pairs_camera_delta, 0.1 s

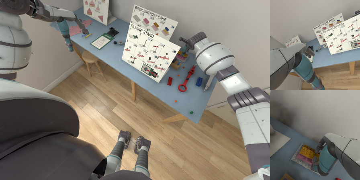R 444 -338 838, -6 36 93, 60 -73 32, 7, tips 24 39 134, 26 76 136, 8 56 78. L -306 -274 487, 0 41 91, -31 87 -39, 119, tips 21 14 152, 30 -130 154, 6 -130 154. Base. Camera 679, 0 -41 -91

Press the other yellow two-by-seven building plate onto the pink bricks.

R: position x=-1 y=+1 z=+1 rotation rx=+0.2 ry=+0.1 rz=-0.1 grip=-7 thumb thumb_x=+0 thumb_y=+5 thumb_z=-2 index index_x=+1 index_y=-4 index_z=-2 middle middle_x=+0 middle_y=+0 middle_z=+0 | L: position x=+0 y=+0 z=+0 rotation rx=-0.1 ry=+0.1 rz=+0.0 | base forward=+0 left=+0 turn_left=+0.0
